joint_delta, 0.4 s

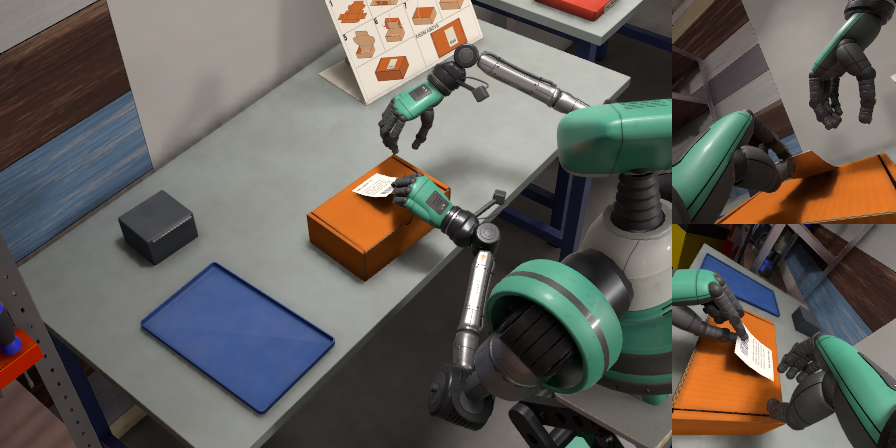R joints 73 31 -43 69 92 -73 -46, 640 -106 938, 8 22 -97, 33 91 24, 35, tips 15 22 124, 21 72 125, 4 72 126, -12 73 121, -28 75 110. L joints 32 8 -56 99 -74 -67 91, 583 -20 913, 91 4 -42, -40 -22 -89, 0, tips 16 -41 123, 18 -50 125, 6 -45 63, -10 -43 56, -22 -42 51. Torso joints 200. Base. Camera -348 931 2140, 54 -46 -70, -69 -72 -6

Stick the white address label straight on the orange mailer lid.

R500500500500500500500501t500500500i500500500m500500500r500500500l500500500 L486506490498481494523500t505484493i503521489m500500500r500500500l501501501 B500500500
